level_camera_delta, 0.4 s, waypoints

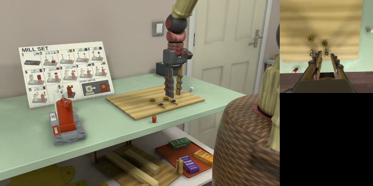R 139 327 947, 0 100 0, 85 0 52, 33. Camera 1253, -1 33 94, 100 2 0

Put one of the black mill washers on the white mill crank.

R500530501500501500500
